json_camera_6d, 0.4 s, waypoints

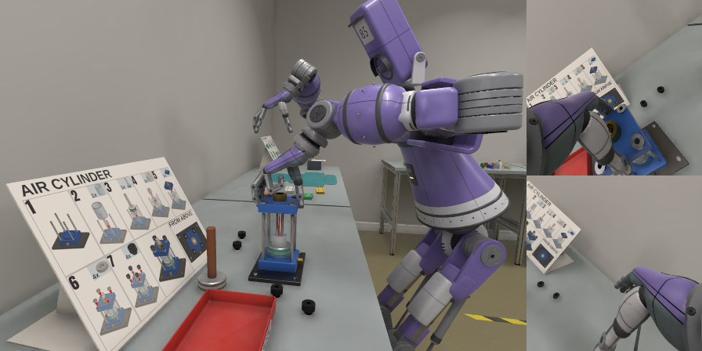R 35 -161 1094, 0 99 16, -100 -1 2, 96, tips 15 -12 123, 21 106 124, 4 106 125, -13 107 122. L 40 64 760, 0 99 16, 98 3 -19, 84, tips 14 3 125, 24 -96 126, 6 -96 125, -10 -42 56. Base. Camera 350, 0 -99 -16
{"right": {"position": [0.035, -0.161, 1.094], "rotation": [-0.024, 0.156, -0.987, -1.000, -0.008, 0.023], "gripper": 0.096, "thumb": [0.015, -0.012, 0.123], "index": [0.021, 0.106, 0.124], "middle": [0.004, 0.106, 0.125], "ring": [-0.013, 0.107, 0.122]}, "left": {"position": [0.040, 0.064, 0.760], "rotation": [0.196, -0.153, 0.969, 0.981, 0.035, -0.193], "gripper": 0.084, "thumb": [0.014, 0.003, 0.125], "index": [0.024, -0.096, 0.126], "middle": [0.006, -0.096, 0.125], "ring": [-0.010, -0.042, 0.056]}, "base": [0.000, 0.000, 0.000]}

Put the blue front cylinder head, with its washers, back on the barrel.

{"right": {"position": [0.035, -0.161, 1.094], "rotation": [-0.024, 0.156, -0.987, -1.000, -0.009, 0.023], "gripper": 0.096, "thumb": [0.015, -0.012, 0.123], "index": [0.021, 0.106, 0.124], "middle": [0.004, 0.106, 0.125], "ring": [-0.013, 0.107, 0.122]}, "left": {"position": [0.040, 0.072, 0.761], "rotation": [0.196, -0.153, 0.969, 0.981, 0.036, -0.193], "gripper": 0.069, "thumb": [0.016, -0.034, 0.123], "index": [0.023, -0.079, 0.127], "middle": [0.006, -0.077, 0.123], "ring": [-0.010, -0.042, 0.057]}, "base": [0.000, 0.000, 0.000]}
